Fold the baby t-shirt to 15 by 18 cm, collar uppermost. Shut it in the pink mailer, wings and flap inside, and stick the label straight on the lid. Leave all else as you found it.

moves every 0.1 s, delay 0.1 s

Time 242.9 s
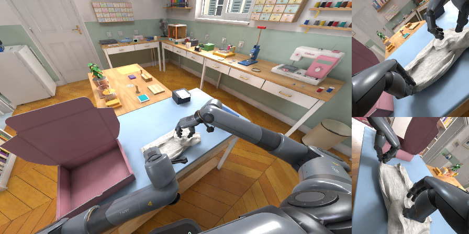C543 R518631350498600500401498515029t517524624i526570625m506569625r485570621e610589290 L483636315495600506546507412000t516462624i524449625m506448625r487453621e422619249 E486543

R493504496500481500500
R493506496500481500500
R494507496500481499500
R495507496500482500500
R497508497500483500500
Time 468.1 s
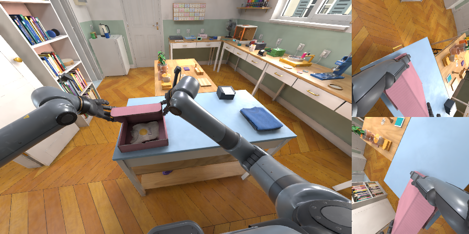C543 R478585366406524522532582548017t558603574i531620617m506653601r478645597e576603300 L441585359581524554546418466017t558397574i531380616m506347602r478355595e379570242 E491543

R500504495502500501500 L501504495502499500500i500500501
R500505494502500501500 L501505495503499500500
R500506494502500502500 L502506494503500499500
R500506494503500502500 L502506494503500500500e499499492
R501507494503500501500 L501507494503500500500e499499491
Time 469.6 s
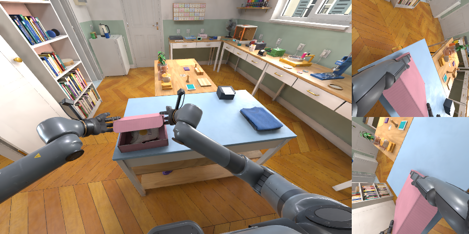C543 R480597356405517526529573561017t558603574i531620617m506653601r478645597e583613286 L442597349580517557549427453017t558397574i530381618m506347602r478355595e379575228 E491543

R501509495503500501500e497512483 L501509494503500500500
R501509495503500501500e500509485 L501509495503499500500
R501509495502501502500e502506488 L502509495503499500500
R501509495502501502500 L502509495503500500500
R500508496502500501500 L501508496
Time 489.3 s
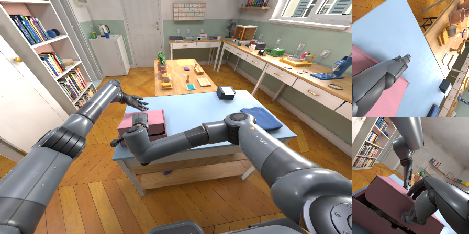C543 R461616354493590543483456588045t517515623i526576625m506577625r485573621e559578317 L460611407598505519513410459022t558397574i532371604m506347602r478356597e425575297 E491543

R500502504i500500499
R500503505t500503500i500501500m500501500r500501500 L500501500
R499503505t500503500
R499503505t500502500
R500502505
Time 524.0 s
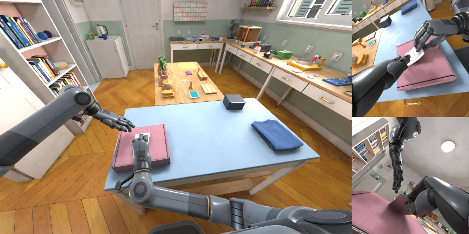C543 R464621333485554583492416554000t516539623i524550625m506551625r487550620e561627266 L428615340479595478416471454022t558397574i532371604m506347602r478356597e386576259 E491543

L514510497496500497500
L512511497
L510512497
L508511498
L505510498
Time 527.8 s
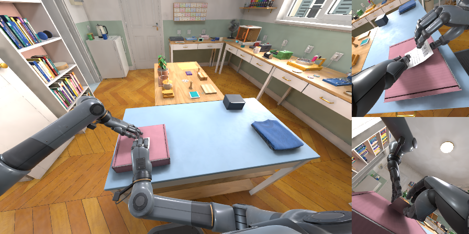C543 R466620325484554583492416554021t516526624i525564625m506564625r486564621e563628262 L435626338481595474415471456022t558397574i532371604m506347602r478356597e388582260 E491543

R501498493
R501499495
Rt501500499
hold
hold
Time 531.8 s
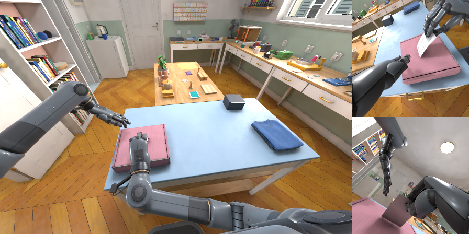C543 R465612330485554583492416554000t517537622i524549624m506550624r487548621e560628263 L419615347481595474415471455022t558397574i532371604m506347602r478356597e389576265 E491543

R498497515
R498499515
R498499515e498497510
R497499513
R498500509
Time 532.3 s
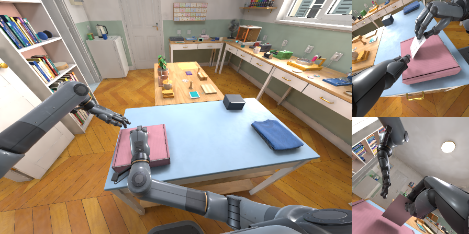C543 R463610338485554583492416554000t517537622i524549624m506550624r487548621e558627268 L419615347481595474415471455022t558397574i532371604m506347602r478356597e389576265 E491543

hold
R500499500
hold
hold
Lt501501501i500503503m500501501
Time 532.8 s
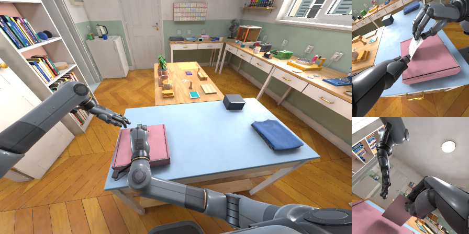C543 R463610339485554583492416554000t517537622i524549624m506550624r487548621e557626269 L419615347481595474415471455022t558397574i532371604m506347602r478356597e389576265 E491543

Lt502508506i498518514m500523517r501508508
Lt498521512i495543523m500570521r505548523
Lt488534513i493567518m500599490r508590505
Lt474543505i494561507m500582460r507590466
Lt471539497m500540457r504554448
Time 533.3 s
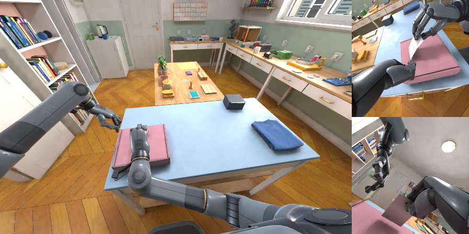C543 R463610339485554583492416554000t517537622i524549624m506550624r487548621e557626269 L419615347481595474415471456000t552421587i526423628m506435613r485427615e389576265 E491543

Lt478527494i499515497r501516463
Li500503499m500502493
Rt502511496i499492497m500495498 Lt492503495i500505498m500500495r500501496
R500501500 L502500500501500498500t497501498i500504499m500500496
R500502500 L505499501504501496500i500504499m500500497r500500499
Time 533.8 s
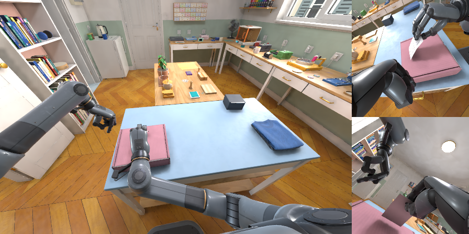C543 R463610339485554583492416554000t517537622i524549624m506550624r487548621e557626269 L419615347482595474415471455000t525455582i524452624m506456577r487460567e389576265 E491543

R500503500 L507499502506501494500i500501500
R500503500 L508499503507501492500i500501500
R500504500 L509499503508501491500
R500504500 L510499503509501490500
R501504500 L511500502510501489500
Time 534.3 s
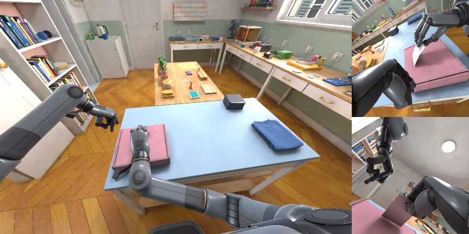C543 R463612339485554583492416554000t517537622i524549624m506550624r487548621e558626269 L424615349494599487411489455000t524456581i524452624m506456575r487460567e388579262 E491543

R501505499 L512500502510501488500
R500505498 L512500502511501487500
R501505497 L512500502511501486500
R501505495 L513500502510501488500
R501505494 L513500503507500492500e501508493
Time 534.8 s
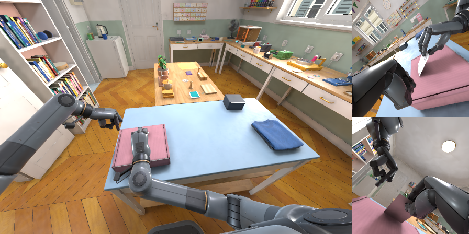C543 R463615339485554583492416554000t517537622i524549624m506550624r487548621e559626268 L431615351518598506411519458000t524456581i524452624m506456575r487460567e388586254 E491543

R501505493 L514501502504500496500
R502505494 L515502502
R502506494 L515503501
R501508494 L515504501
R501508494 L515505500
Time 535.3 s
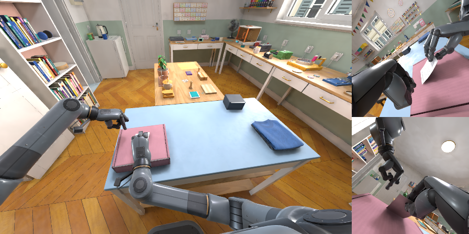C543 R464618335484554583492416554000t517537622i524549624m506550624r487548621e560627266 L439616352523597511412525459000t524456581i524452624m506456575r487460567e389589253 E491543

R501508494 L514504500
R501507496 L514504500500500499500
R500504498 L515505500
R500502499 L514505500
L514504500
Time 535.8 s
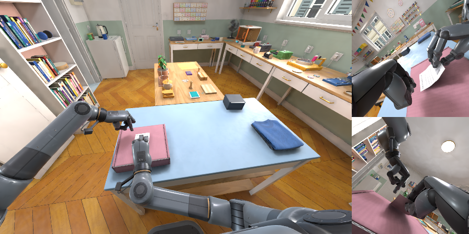C543 R464621333485554583492416554000t517537622i524549624m506550624r487548621e561627265 L447619352523597511412526459000t524456581i524452624m506456575r487460567e391591255 E491543

L513504500
L512505500
L511505500
L511504499
L510503499
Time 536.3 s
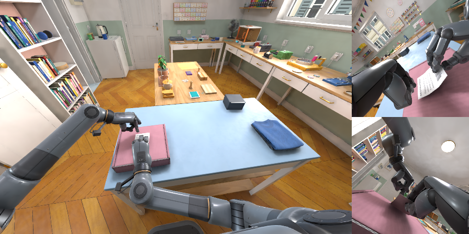C543 R464622333485554583492416554000t517537622i524549624m506550624r487548621e561628265 L454622353523597511412526459000t524456581i524452624m506456575r487460567e392593256 E491543

L508504499
L506503500
hold
hold
hold
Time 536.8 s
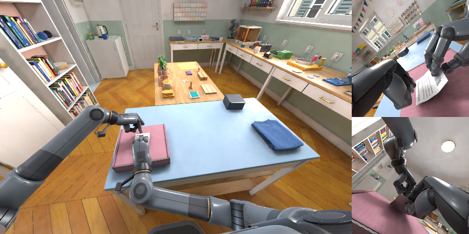C543 R464621333485554583492416554000t517537622i524549624m506550624r487548621e561628265 L457623352524597511412526459000t524456581i524452624m506456575r487460567e393594257 E491543

hold
L500502499
L501504499
L501506499
L501507499
L501507499
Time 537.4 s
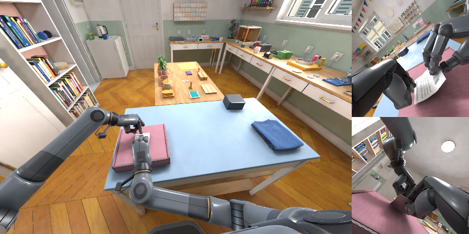C543 R464621333485554583492416554000t517537622i524549624m506550624r487548621e561628265 L457625352524596511412526459000t524456581i524452624m506456575r487460567e393595256 E491543

L501506499
L501506500
L500506500
L500505500
L500504500
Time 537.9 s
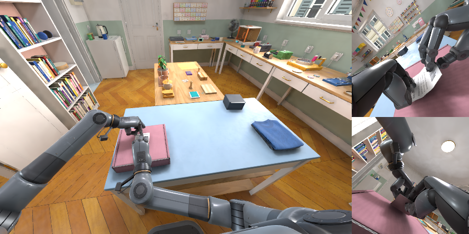C543 R464622333485554583492416554000t517537622i524549624m506550624r487548621e561628265 L457628352524597511412526459000t524456581i524452624m506456575r487460567e394596256 E491543

L501503500
L501502499
L500502499
Li500501500
hold
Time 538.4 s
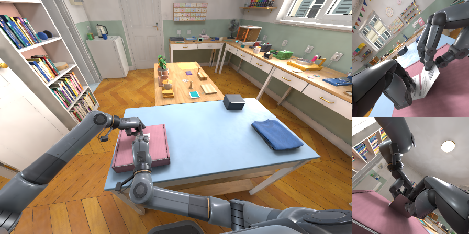C543 R464622333485554583492416554000t517537622i524549624m506549624r487548621e561628265 L458629352524596512412526460000t524456581i524452624m506456575r487460567e394596255 E491543

hold
Rt501506499i500496499m500498499 L500502500i500502499
Rt499500500i500499500m500499500
Rt500499500i500501500m500501500r500501500 Li500503499
Rt500499500i500502500m500502500r500502500
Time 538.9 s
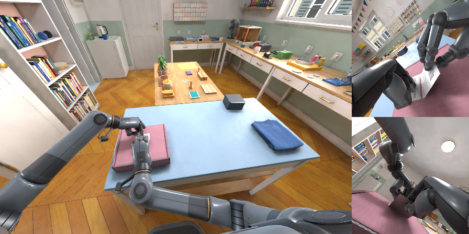C543 R464621333484554583492416554000t517536623i524549624m506550625r487548621e561628265 L458629352524596512412527460000t524455581i524452624m506456575r487460567e394596256 E491543

Rt500498500i500503500m500503500r500503500
Rt500497500i500503500m500504500r500504500
Rt500490500i501513500m500512500r499511500
Rt500489500m500512500
Rt500489500i501510500r499509500
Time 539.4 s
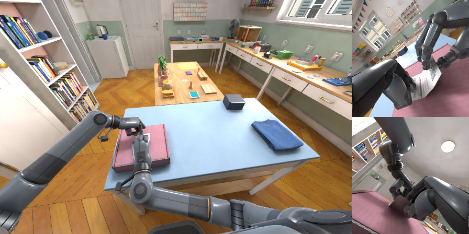C543 R464621333485554583492416554012t517529623i524557624m506558624r487556621e561628265 L458629352524596512412526460000t524456581i524452624m506456575r487460567e394596256 E491543

Rt500492500r499507500
hold
Li500503499
R500500499t499500501
R501499497t499501501
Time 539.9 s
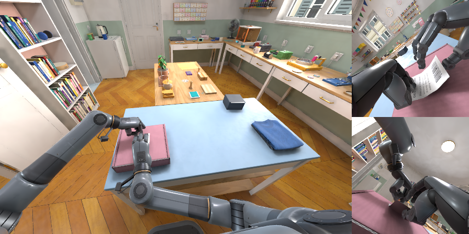C543 R464621333485554583492416554028t517520623i525564624m506564624r486565621e561628265 L458629352524596512412526460000t524456581i524452624m506456575r487460567e394596256 E491543

R501499494t499503501 Li500504499
R501499492t499504500
R502498491
R502498489t500503499
R502498488t500503499
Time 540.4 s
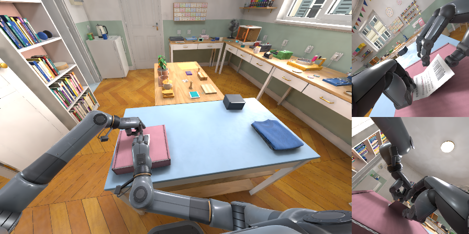C543 R465621330485554583492416553026t517522624i525564624m506564624r486565621e562628263 L458629352524596511412526460000t524456581i523455623m506456575r487460567e394596255 E491543

R502498488t500503499
R502499489 Li500500501
R502499490t500502500
R502499491t500501500
R502499492
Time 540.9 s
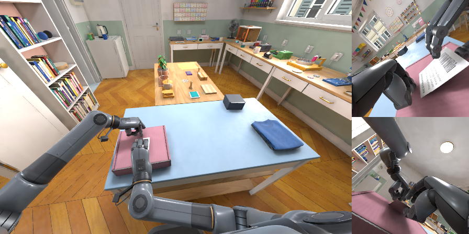C543 R466620324485554583492416553022t517525623i525564624m506564624r486565621e563629261 L458629352524596512412526460000t524456581i523454623m506456575r487460567e394596256 E491543

R501499493 Li500501500
R501499494t500499500 Li500499500
R501500496 Li500499500
Li500501500
R500500500
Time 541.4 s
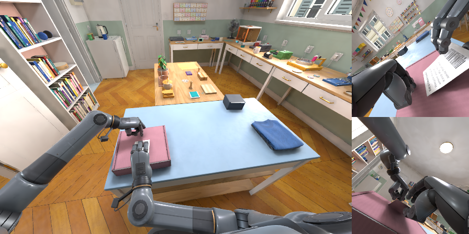C543 R466620321485554583492416554022t517525623i525564624m506564624r486565621e564629259 L458629352524596512412526460000t524456581i523453623m506456575r487460567e394596256 E491543

Rt500499501
hold
L500500500
L500498500i500499500
R500499500 L500496500
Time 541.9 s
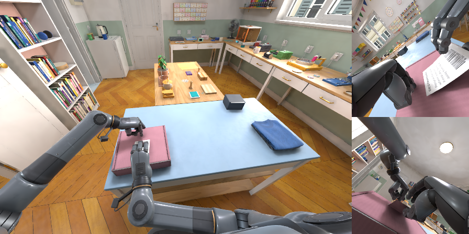C543 R466620321485554583492416554024t516524624i525564624m506564624r486565621e564629259 L457629352524597511412526459000t524456581i523454623m506456575r487460567e394596255 E491543

L500494500i500501500
L501493500
R500499500 L501492500i500501500
R500499501 L500492500
R499500503 L500493499i500499500
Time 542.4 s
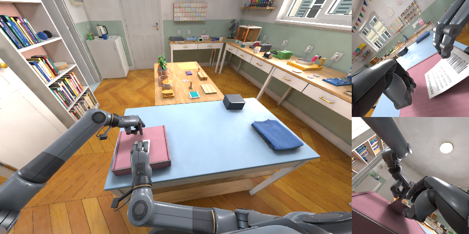C543 R466619321485554583492416554024t516524624i525564624m506564624r486565621e564629259 L458626352524596512412526459000t524456581i523453624m506456575r487460567e394595256 E491543

R499501505t501499499 L500493498i500501500
R499501508e499498507 L500493496i500501500
R498502510t500499500 L501495495
R498502509 L501498495
R499501507 L501499495
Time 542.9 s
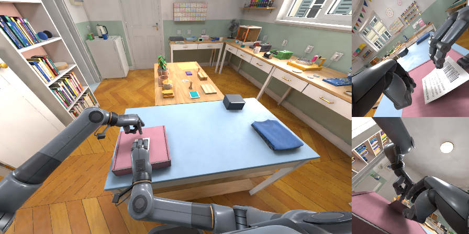C543 R465620324485554583492416554025t517523624i525564624m506564624r486565621e563628261 L458623350524596512412526459000t524456581i524452624m506456575r487460567e393594255 E491543

R499501506 L501500494
R499502505t500501500 L501500494
R499502504 L501500495
R500501504 L501500495
R500501503 L501500495
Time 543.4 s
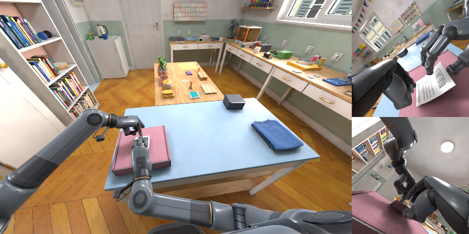C543 R465621327485554583492416554024t517524624i525564624m506564624r486565621e562628262 L459622347524596512412526459000t524456581i524452624m506456575r487460567e392594253 E491543

R500501502 L500500496
hold
hold
hold
L501502500
L501505500
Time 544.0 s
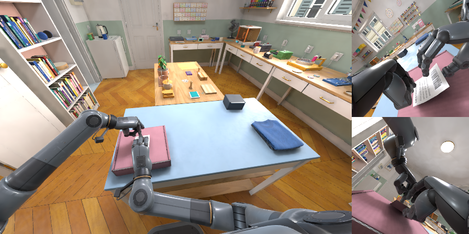C543 R465621328485554583492416554024t517524624i525564624m506564624r486565621e562628263 L459623346524596512412526459000t524456581i524452624m506456575r487460567e391594251 E491543

L500507500
L500508500
L500508500
Rt499501500 L500508500
L500507500
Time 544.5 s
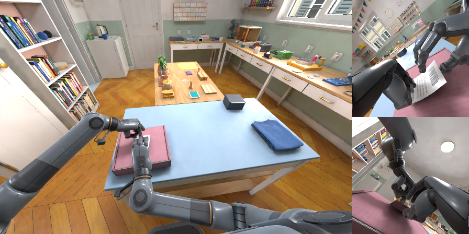C543 R465621328485554583492416554024t517524624i525564624m506564624r486565621e562628263 L459627346524596512412526460000t524456581i524452624m506456575r487460567e392596251 E491543

L500506500
L500505500
L500504500
Rt500499500 L500504500
hold
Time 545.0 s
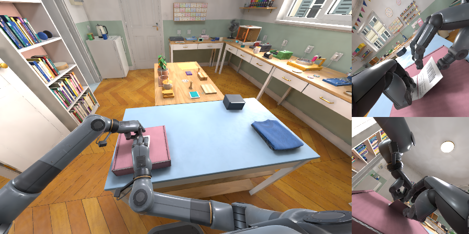C543 R465621328485554583492416554023t516525624i525564624m506564624r486565621e562628263 L459629346524596512412526460000t524456581i524452624m506456575r487460567e392597251 E491543

L500504500
hold
Rt501500499
hold
Rt501500500
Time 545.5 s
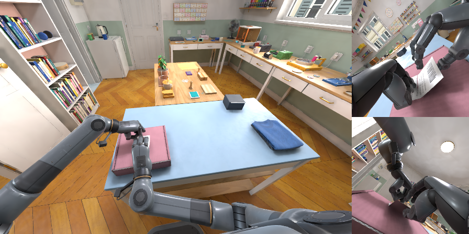C543 R465621328485554583492416554024t516523624i525564624m506564624r486565621e562628263 L459629346524596512413527460000t524456581i523453624m506456575r487460567e392597251 E491543

Li500501500
Rt501501500
Rt501501500
Rt501496500i501505500m500505500r500505500
Rt501489500i501510500m500510500r499509500
R500499499t501488500
